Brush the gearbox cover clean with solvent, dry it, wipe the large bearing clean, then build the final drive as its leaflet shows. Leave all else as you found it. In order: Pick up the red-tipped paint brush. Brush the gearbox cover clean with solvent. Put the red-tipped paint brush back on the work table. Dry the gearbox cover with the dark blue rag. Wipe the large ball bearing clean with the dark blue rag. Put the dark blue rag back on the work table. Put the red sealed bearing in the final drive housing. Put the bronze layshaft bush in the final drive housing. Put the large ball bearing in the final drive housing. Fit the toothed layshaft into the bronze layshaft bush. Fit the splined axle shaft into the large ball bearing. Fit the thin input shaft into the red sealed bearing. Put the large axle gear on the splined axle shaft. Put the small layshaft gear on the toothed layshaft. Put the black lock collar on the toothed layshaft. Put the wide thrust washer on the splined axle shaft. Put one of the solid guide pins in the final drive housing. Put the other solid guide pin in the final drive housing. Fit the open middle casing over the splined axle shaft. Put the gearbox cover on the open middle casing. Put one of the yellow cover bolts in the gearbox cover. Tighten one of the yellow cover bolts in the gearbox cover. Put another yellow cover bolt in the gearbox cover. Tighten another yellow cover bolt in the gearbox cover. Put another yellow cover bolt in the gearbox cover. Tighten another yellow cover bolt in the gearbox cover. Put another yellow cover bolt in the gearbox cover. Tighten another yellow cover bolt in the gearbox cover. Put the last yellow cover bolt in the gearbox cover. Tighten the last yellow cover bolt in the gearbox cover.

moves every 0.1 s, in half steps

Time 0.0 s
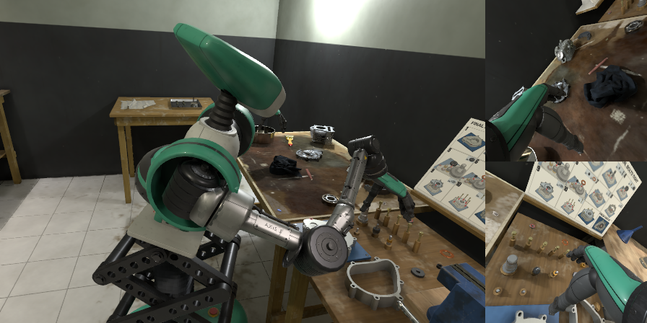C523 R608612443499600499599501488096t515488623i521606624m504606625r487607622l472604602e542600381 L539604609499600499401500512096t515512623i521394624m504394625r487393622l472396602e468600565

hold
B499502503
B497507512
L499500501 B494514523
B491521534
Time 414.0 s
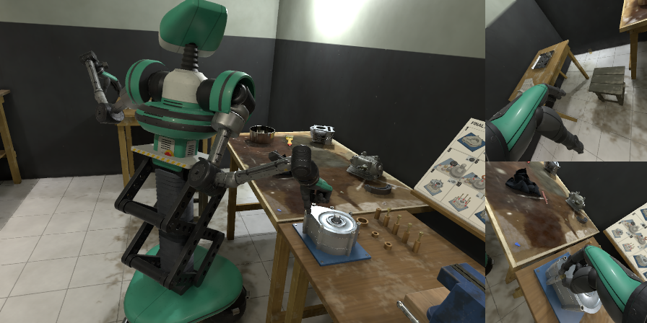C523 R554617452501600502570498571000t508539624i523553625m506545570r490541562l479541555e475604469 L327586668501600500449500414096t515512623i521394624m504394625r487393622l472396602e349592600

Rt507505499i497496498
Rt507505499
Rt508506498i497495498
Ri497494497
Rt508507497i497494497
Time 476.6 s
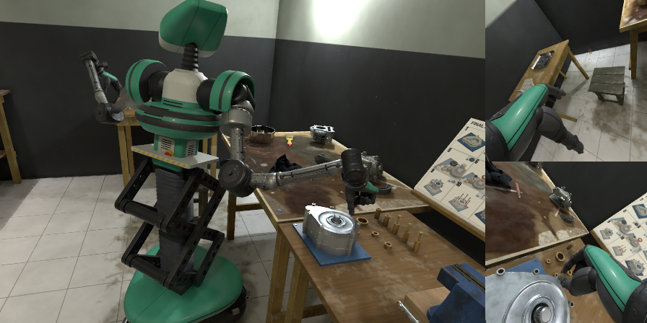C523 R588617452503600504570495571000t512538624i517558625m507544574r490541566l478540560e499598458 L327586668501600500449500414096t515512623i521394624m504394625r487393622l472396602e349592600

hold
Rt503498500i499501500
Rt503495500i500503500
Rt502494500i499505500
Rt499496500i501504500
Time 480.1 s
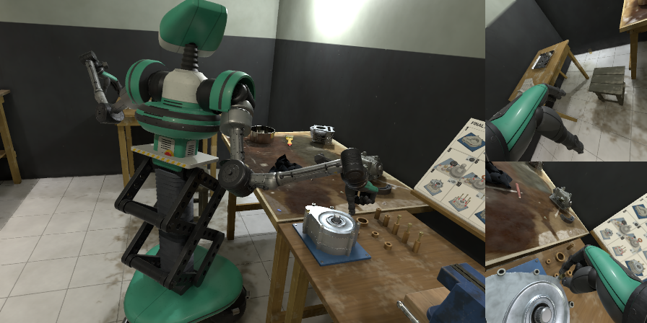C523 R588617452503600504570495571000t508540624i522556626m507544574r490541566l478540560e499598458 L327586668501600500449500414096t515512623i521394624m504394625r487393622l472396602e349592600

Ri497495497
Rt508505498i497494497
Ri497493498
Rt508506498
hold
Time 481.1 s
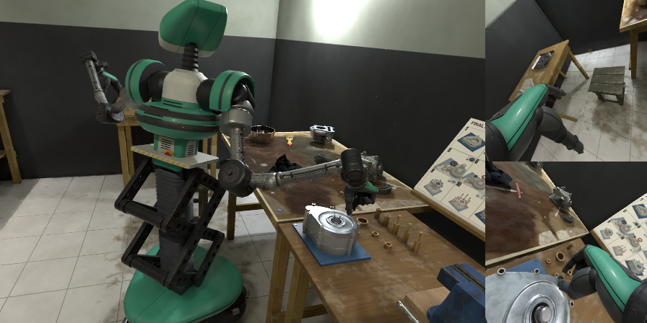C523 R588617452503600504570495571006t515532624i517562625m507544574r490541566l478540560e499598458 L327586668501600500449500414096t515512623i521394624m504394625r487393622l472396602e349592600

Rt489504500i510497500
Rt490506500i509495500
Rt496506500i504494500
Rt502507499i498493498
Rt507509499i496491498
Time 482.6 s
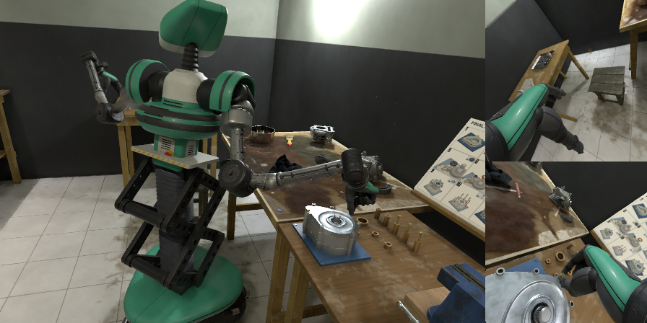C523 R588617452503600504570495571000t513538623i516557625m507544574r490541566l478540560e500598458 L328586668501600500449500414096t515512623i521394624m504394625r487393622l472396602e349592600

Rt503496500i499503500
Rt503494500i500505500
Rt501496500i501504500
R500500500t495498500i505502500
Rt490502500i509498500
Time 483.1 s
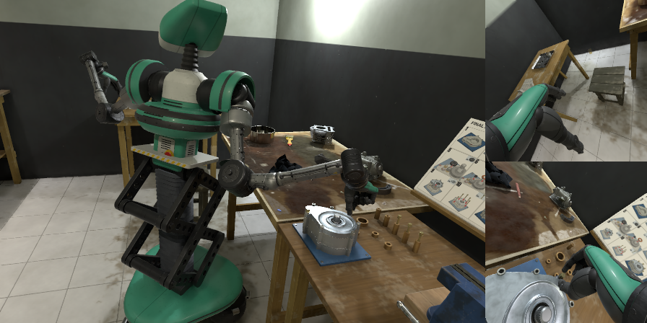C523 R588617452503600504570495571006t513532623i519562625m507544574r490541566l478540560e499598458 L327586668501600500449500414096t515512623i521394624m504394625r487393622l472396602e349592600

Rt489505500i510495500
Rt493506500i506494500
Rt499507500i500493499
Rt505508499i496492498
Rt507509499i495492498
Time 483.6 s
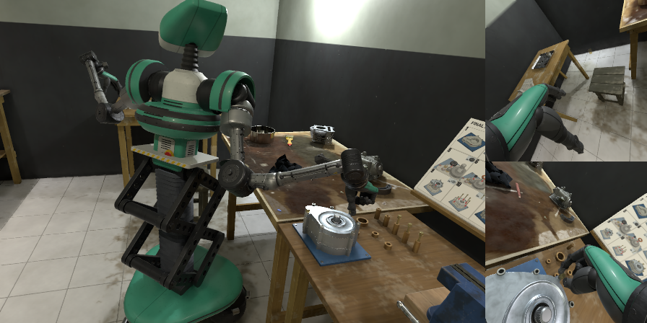C523 R588617452503600504570495571000t507541623i525555625m507544574r490541566l478540560e499598458 L327586668501600500449500414096t515512623i521394624m504394625r487393622l472396602e349592600

Rt507504500i496494499
Ri497495499
Rt507503499i498495498
Rt507504498i497495497
Rt508504498
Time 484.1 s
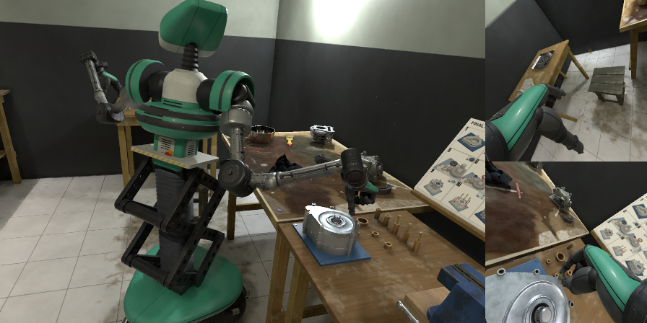C523 R588617452503600504570495571000t509540624i521556625m507544574r490541566l478540560e499598458 L327586668501600500449500414096t515512623i521394624m504394625r487393622l472396602e349592600

Rt508505498i497494497
Rt508506498i497493497
hold
Rt507507498
Rt503497500i499502500
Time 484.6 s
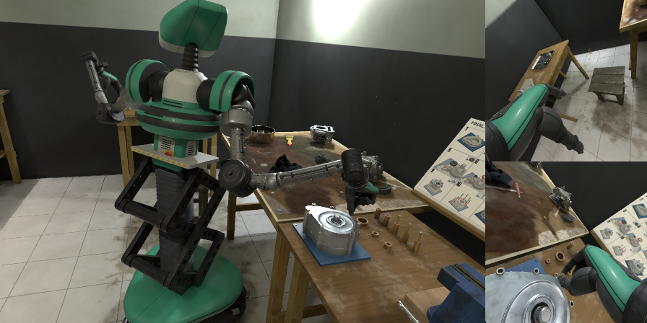C523 R588617452503600504570495571000t514538624i516558625m507544574r490541566l478540560e500598458 L328586668501600500449500414096t515512623i521394624m504394625r487393622l472396602e349592600

Rt503494500i499505500
Rt501494500
Rt497497500i503503500
Rt492500500i508499500
Rt489504500i510496500
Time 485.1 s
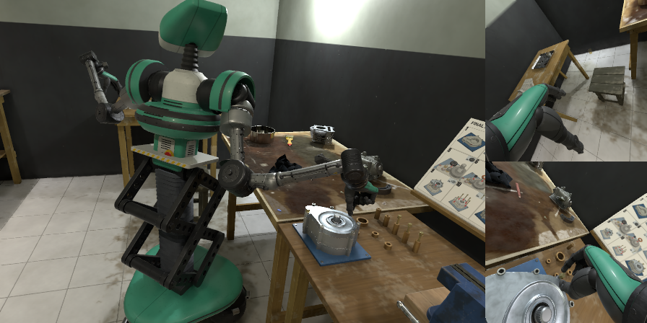C523 R588617452503600504570495571005t510533624i521562625m507544574r490541566l478540560e499598458 L327586668501600500449500414096t515512623i521394624m504394625r487393622l472396602e349592600

Rt491506500i508495500
Rt497507500i503494500
Rt504508499i498493498
Rt507509499i495491498
Rt508505499i496494498
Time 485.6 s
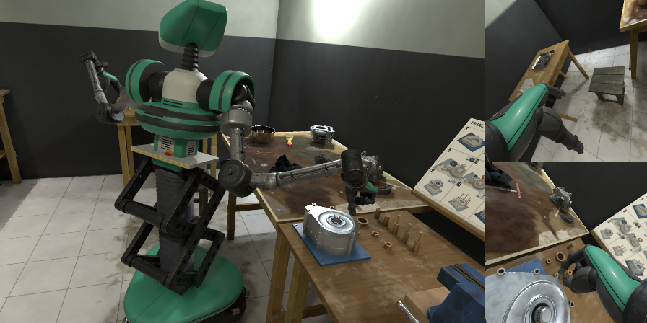C523 R588617452503600504570495571000t507541624i524555625m507544574r490541566l478540560e499598458 L327586668501600500449500414096t515512623i521394624m504394625r487393622l472396602e349592600

hold
Rt506503499i497495498
Rt507504499i497495498
Rt507504498i496495497
Rt508505498
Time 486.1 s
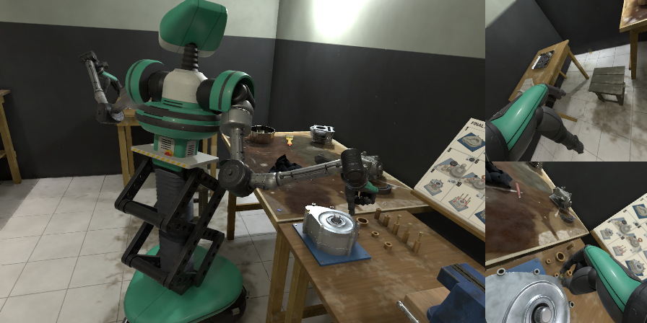C523 R588617452503600504570495571000t509539623i520557625m507544574r490541566l478540560e499598458 L327586668501600500449500414096t515512623i521394624m504394625r487393622l472396602e349592600

Rt508505498i497494498
Rt508506498i498493498
hold
Rt503498500i498500500
Rt503495500i499503500
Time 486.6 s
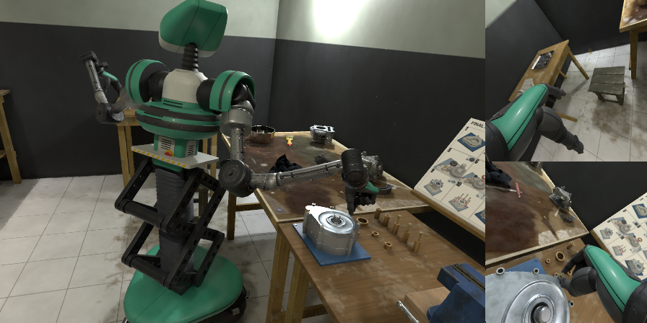C523 R588617452503600504570495571000t514537624i516558626m507544574r490541566l478540560e500598458 L328586668501600500449500414096t515512623i521394624m504394625r487393622l472396602e349592600

Rt503494500i499505500
Rt499496500i501504499
Rt494499500i506501500
Rt489503500i509497500
Rt490505500i510495500
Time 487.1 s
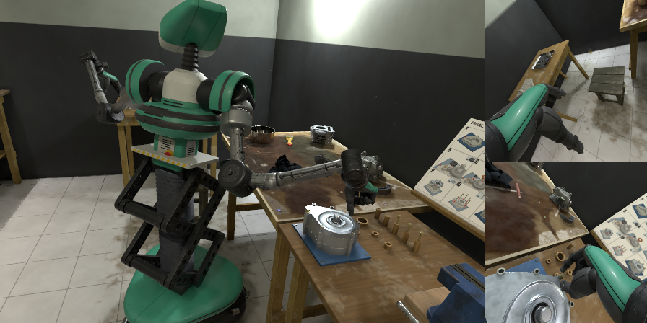C523 R588617452503600504570495571004t507534624i523560625m507544574r490541566l478540560e499598458 L327586668501600500449500414096t515512623i521394624m504394625r487393622l472396602e349592600

R500500500t494506500i505494500
Rt501507500i499493499
Rt506509499i495492498
Rt508508499i496492498
Rt507504499i497495498
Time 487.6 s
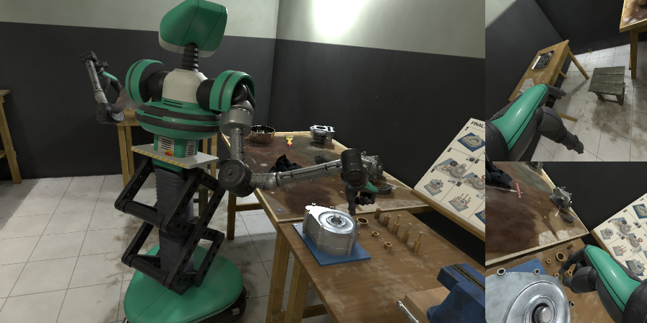C523 R588617452503600504570495571000t507541624i524555625m507544574r490541566l478540560e499598458 L327586668501600500449500414096t515512623i521394624m504394625r487393622l472396602e349592600

hold
Rt506503499i497495498
Rt507504499i497495498
Rt507504498i496494497
Rt508505498i496494497
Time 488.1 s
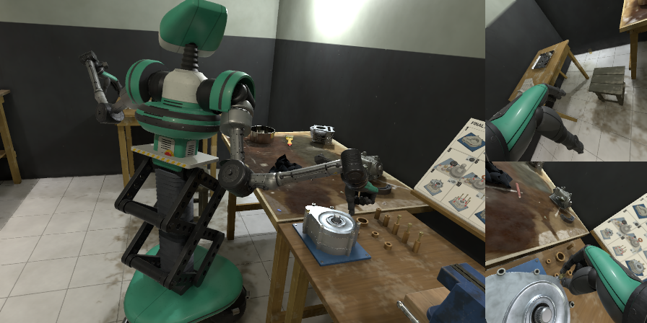C523 R588617452503600504570495571000t510539624i519557625m507544574r490541566l478540560e499598458 L327586668501600500449500414096t515512623i521394624m504394625r487393622l472396602e349592600

hold
Rt508507498
hold
Rt504497500i499502500
Rt503494500i499505500
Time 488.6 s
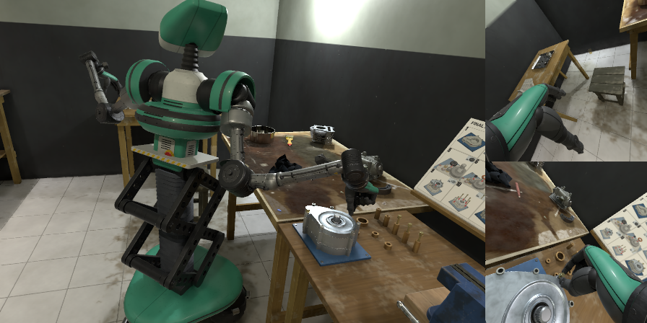C523 R588617452503600504570495571000t514536624i516559625m507544574r490541566l478540560e500598458 L328586668501600500449500414096t515512623i521394624m504394625r487393622l472396602e349592600

Rt501494500
Rt496497500i503503500
Rt491501500i508499500
Rt489505500i510496500
Rt492506500i507494500
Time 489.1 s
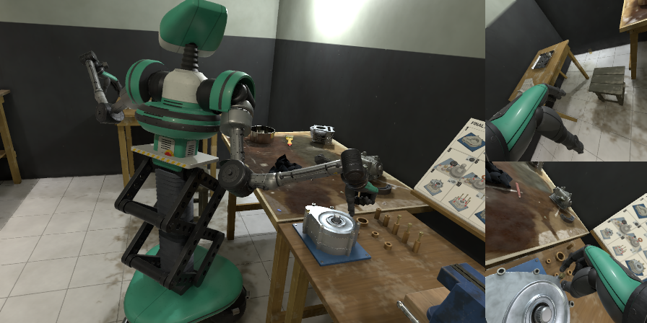C523 R588617452503600504570495571002t505535624i525560625m507544574r490541566l478540560e499598458 L327586668501600500449500414096t515512623i521394624m504394625r487393622l472396602e349592600

Rt499507499i502493499
Rt505508499i498492498
Rt508508499i496491498
Rt507504500i496494499
hold
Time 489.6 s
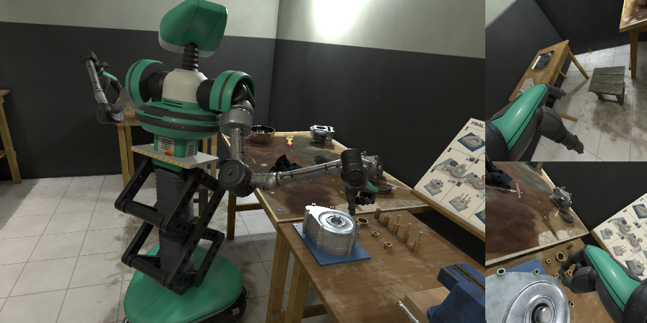C523 R588617452503600504570495571000t508541624i524554625m507544574r490541566l478540560e499598458 L327586668501600500449500414096t515512623i521394624m504394625r487393622l472396602e349592600

Rt506503499i497495498
Rt507504498i497495497
Ri496495497
Rt508505498i496494497
Ri497494497
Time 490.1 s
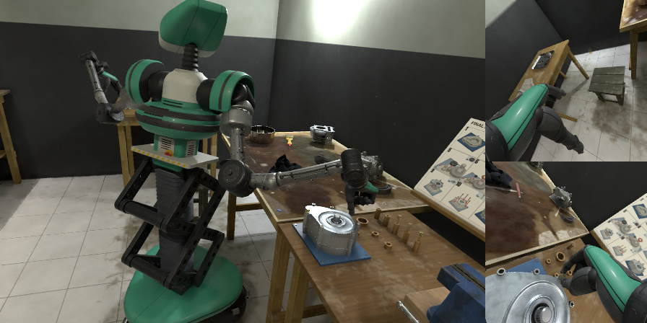C523 R588617452503600504570495571000t511538624i518557625m507544574r490541566l478540560e499598458 L327586668501600500449500414096t515512623i521394624m504394625r487393622l472396602e349592600

Rt508506498i498493498
hold
Rt504498500i499501500
Rt503495500i499504500
Rt502494500i499505500
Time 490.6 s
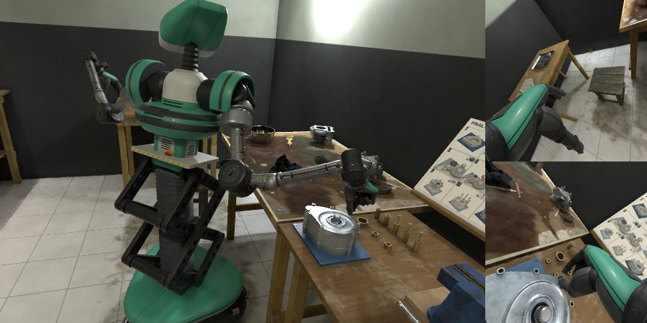C523 R588617452503600504570495571003t516535624i516560625m507544574r490541566l478540560e499598458 L327586668501600500449500414096t515512623i521394624m504394625r487393622l472396602e349592600

Rt498496500i502503500
Rt493500500i507500500
Rt489504500i510497500
Rt490506500i509495500
R500500500t496506500i504494499
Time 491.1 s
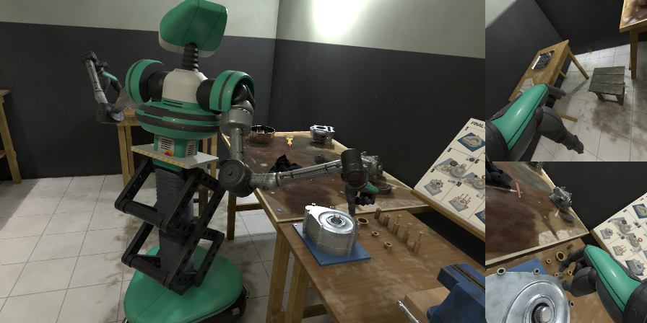C523 R588617452503600504570495571000t504536624i527558626m507544574r490541566l478540560e499598458 L327586668501600500449500414096t515512623i521394624m504394625r487393622l472396602e349592600

Rt502507499i498493498
Rt507509499i495491498
Rt508506500i496494499
Rt506503500
Rt506503499i497495498
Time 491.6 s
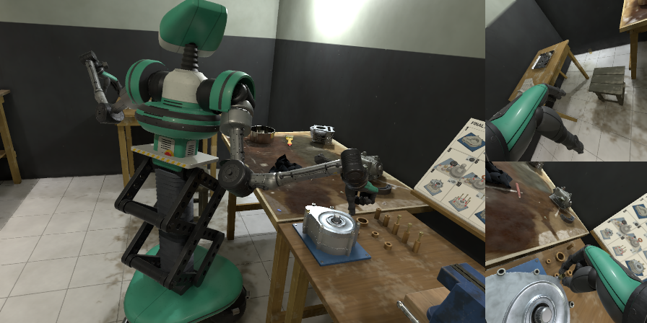C523 R588617452503600504570495571000t508541624i523555626m507544574r490541566l478540560e499598458 L327586668501600500449500414096t515512623i521394624m504394625r487393622l472396602e349592600

Rt506503498
Rt507504498i497495497
Rt508504498i497494497
Rt508505498i496494497
Rt508506498
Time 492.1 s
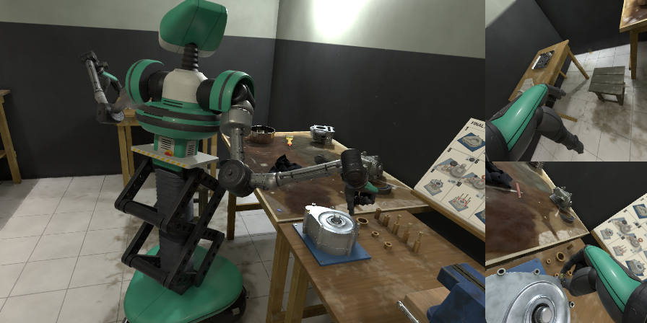C523 R588617452503600504570495571000t511538623i518557625m507544574r490541566l478540560e499598458 L327586668501600500449500414096t515512623i521394624m504394625r487393622l472396602e349592600

hold
Rt505498500i499501500
Rt504496500i499503500
Rt504494500i499505500
Rt500495500i500503499
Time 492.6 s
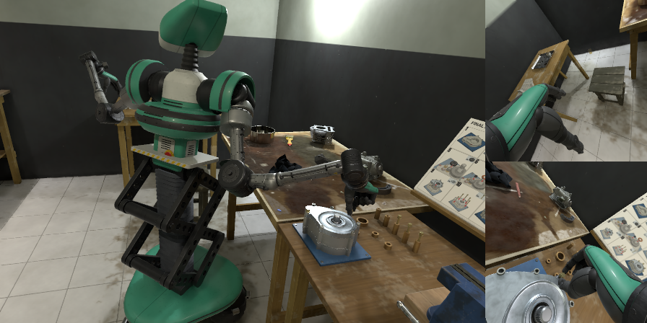C523 R588617452503600504570495571005t516533623i516562625m507544574r490541566l478540560e499598458 L327586668501600500449500414096t515512623i521394624m504394625r487393622l472396602e349592600

Rt495498500i505501500
Rt490502500i509498500
Rt489505500i510495500
Rt493506500i506494500
Rt500507500i501493499
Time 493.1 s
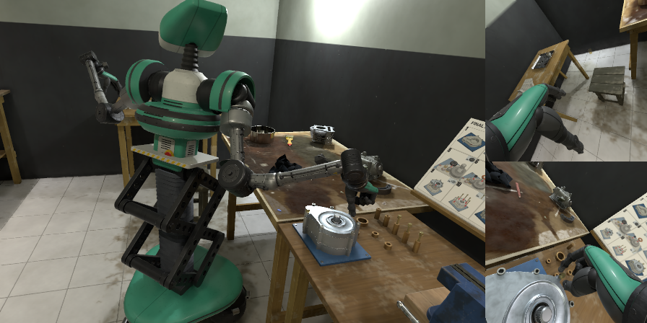C523 R588617452503600504570495571000t504537624i527557625m507544574r490541566l478540560e499598458 L327586668501600500449500414096t515512623i521394624m504394625r487393622l472396602e349592600

Rt505509499i496492498
Rt507509499i495491498
Rt507504500i496494499
hold
Rt507503499i497495497
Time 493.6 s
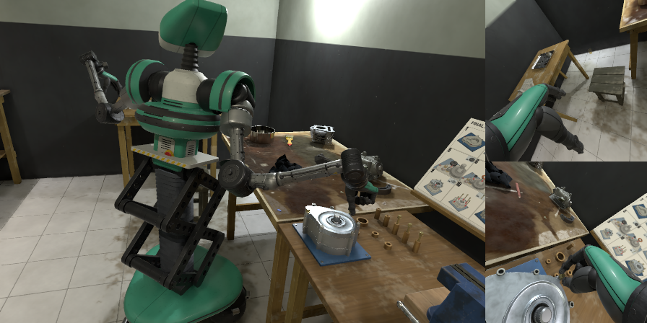C523 R588617452504600504570495571000t508541624i523556626m507544574r490541566l478540560e499598458 L327586668501600500449500414096t515512623i521394624m504394625r487393622l472396602e349592600

Rt507504498i497494497
Rt508504498i497494497
Rt508504498i496494497
Rt509505498
hold
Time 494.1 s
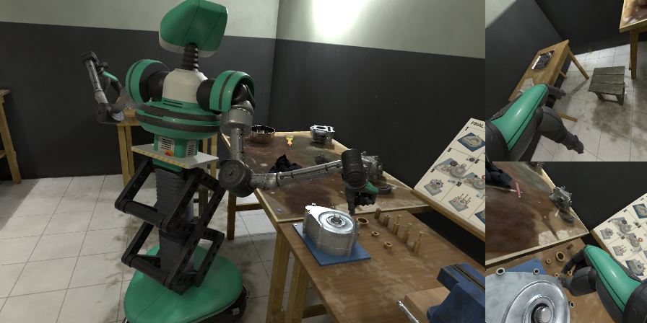C523 R588617452503600504570495571000t510540623i517557625m507544574r490541566l478540560e499598458 L328586668501600500449500414096t515512623i521394624m504394625r487393622l472396602e349592600

hold
Rt504495501i499503501
Rt504492501i499506501
Rt503492501i499506500
Rt497496500i503503500
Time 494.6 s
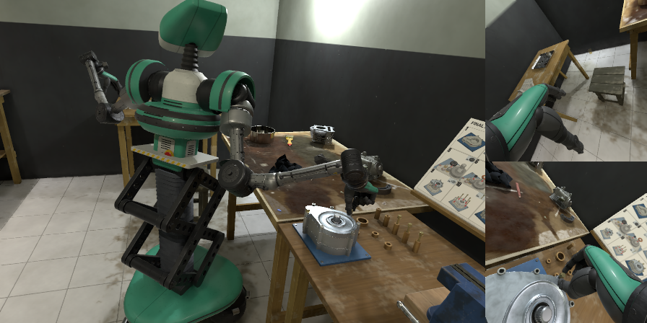C523 R588617452503600504570495571006t516533624i516562625m507544574r490541566l478540560e499598458 L327586668501600500449500414096t515512623i521394624m504394625r487393622l472396602e349592600

Rt491500500i507500500
Rt489504500i510496500
Rt491506500i508495500
Rt497507500i503494500
Rt504508499i498492498
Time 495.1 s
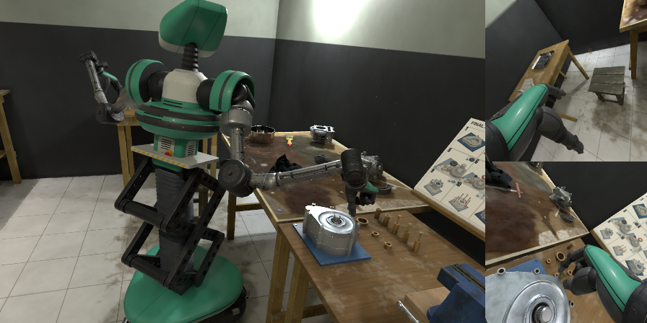C523 R588617452503600504570495571000t504538624i527556625m507544574r490541566l478540560e499598458 L327586668501600500449500414096t515512623i521394624m504394625r487393622l472396602e349592600

Rt507509499i495491498
Rt508505499i496494498
hold
Rt506503499i497495498
Rt505502499
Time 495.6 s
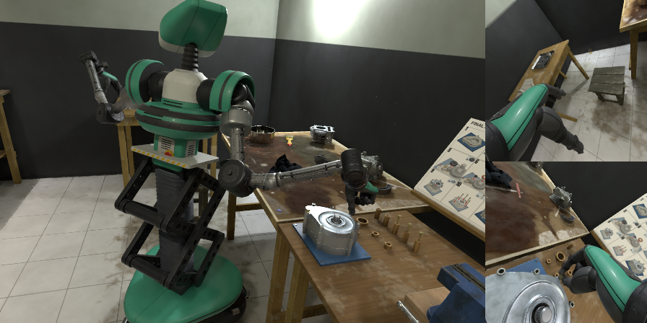C523 R588617452503600504570495571000t509542623i522554625m507544574r490541566l478540560e499598458 L327586668501600500449500414096t515512623i521394624m504394625r487393622l472396602e349592600

Rt506502499i497496498
Rt507503499i496495498
Rt508503498
Ri497494497
Rt508504498
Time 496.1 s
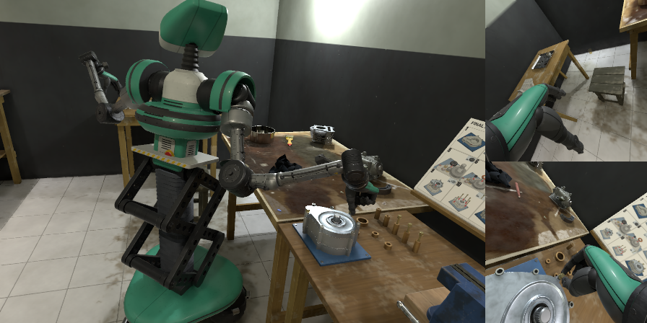C523 R589617452504600504570495571000t510541622i516557625m507544574r490541566l478540560e500598458 L328586668501600500449500414096t515512623i521394624m504394625r487393622l472396602e349592600

Rt506504499
Rt506499500i500498499
Rt506493501i500504500
Rt505491501i499506500
Rt504494501
hold
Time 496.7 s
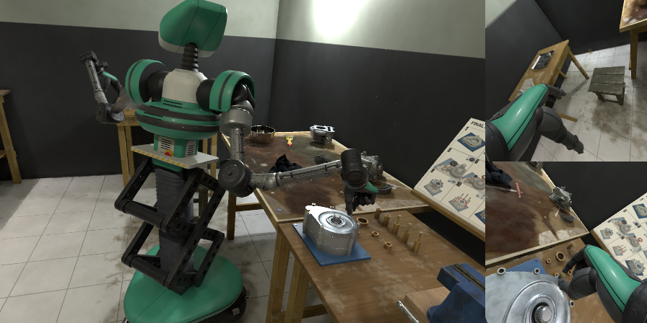C523 R588617452503600504570495571006t515533623i515562625m507544574r490541566l478540560e499598458 L327586668501600500449500414096t515512623i521394624m504394625r487393622l472396602e349592600

Ri501501500
Rt499499500
Rt500500501i499500500
Ri499500501r500499500
Rt500500501m499499501
Rt500499500i500501500
R500486500
R503470500
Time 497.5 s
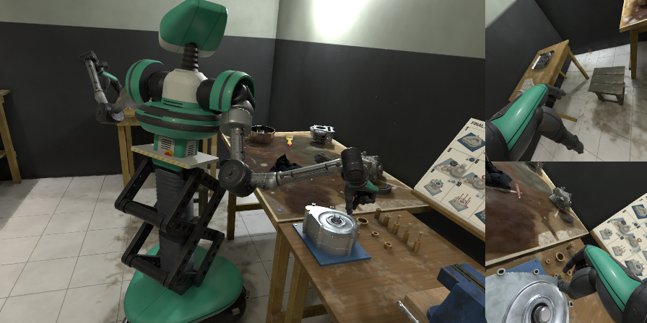C523 R588615452503600504570495571008t515531624i515563625m506543575r490540566l478540560e500598458 L327586668501600500449500414096t515512623i521394624m504394625r487393622l472396602e349592600

R528468504499500501500
R562480509
R590496516497500503500
R605508518497500503500
R608514518497500503500
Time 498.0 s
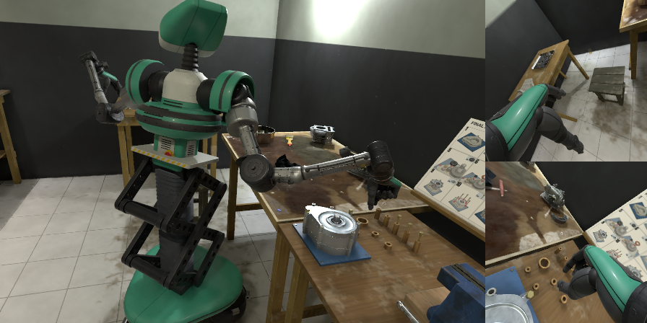C523 R608613455501600502570498572008t515530624i515564625m506543575r490540566l478540560e515592456 L327586668501600500449500414096t515512623i521394624m504394625r487393622l472396602e349592600

R608514518497500503500
R601514516496500501500
R591512514
R566516510497502500500
R539520508
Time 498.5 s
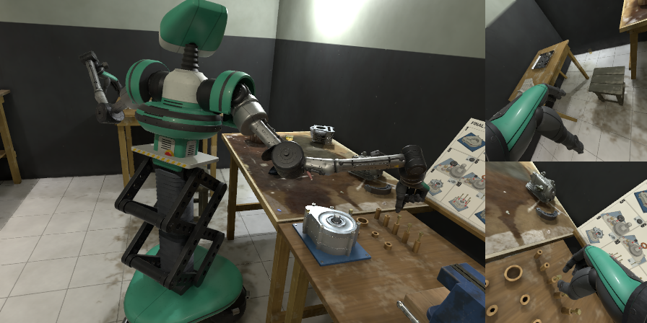C523 R630617458498600500570501571008t515530624i515564625m506543575r490540566l478540560e537582461 L328586668501600500449500414096t515512623i521394624m504394625r487393622l472396602e349592600

R517516501
R506506500499500499500
hold
hold
R500514500
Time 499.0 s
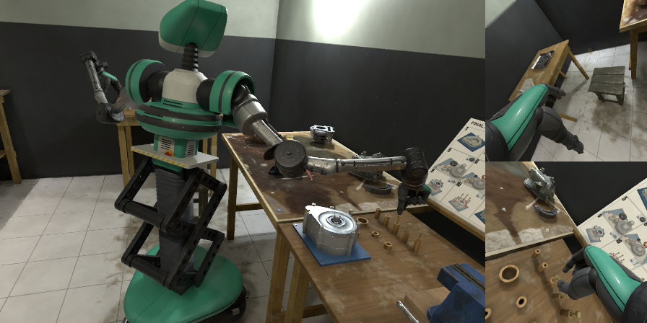C523 R631619459499600499570501571008t515530624i515564625m506543575r490540566l478540560e538582462 L327586668501600500449500414096t515512623i521394624m504394625r487393622l472396602e349592600

R501526501500500497500
R501528501
R500522500
R500514500
hold
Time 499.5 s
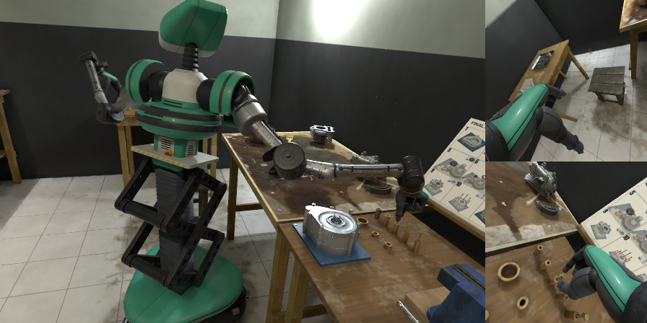C523 R631625459500600499570501571008t515530624i515564625m506543575r490540566l478540560e538584463 L327586668501600500449500414096t515512623i521394624m504394625r487393622l472396602e349592600

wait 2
Rt500504500i500497500
hold
Rt500504500i500497500
Rt500504500i500497500
Rt500504500i500497500
Rt500502500i501496500
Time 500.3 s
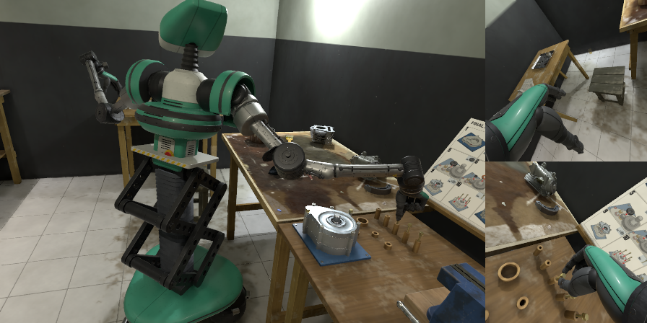C523 R631625459500600499570500571001t515535625i516560625m506543575r490540566l478540560e538584463 L327586668501600500449500414096t515512623i521394624m504394625r487393622l472396602e349592600

Rt500502499i500498499m500500499
Rt501506498i501494498m500500498r500500498l501500498
Rt501511496i501491496m500500497r500500497
Rm500500497l501500497
Rt501511497i502491497m500500497r500500497
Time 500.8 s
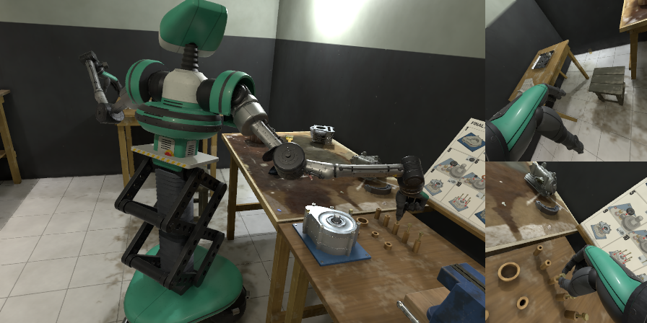C523 R631625459500600499570501571000t516537624i516558625m506544572r490540564l479540557e538584463 L327586668501600500449500414096t515512623i521394624m504394625r487393622l472396602e349592600

Rm500500497r500500497l500500498
Rm500500497r500500497l500500498
Ri501490497m500500497r500500497l500500498
hold
R500486500m500500497r500500497l500501498
